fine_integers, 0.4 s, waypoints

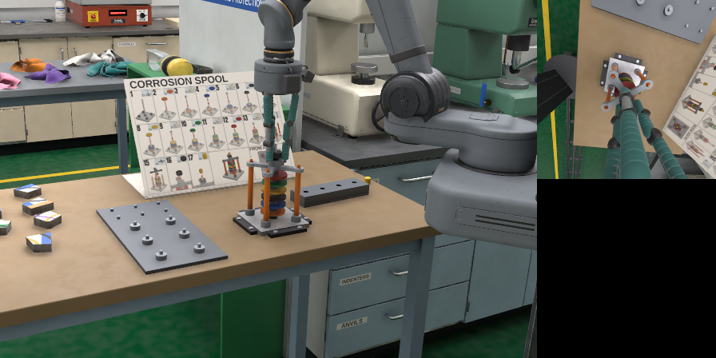R 519 -66 964, 0 1 -100, 95 30 0, 28. Camera -2 1298 1401, 34 -88 -32, -93 -37 3
51851,-6579,96376,-18567,-25272,-62,2763

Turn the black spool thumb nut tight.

51811,-6676,96366,-27274,-15503,22,1945
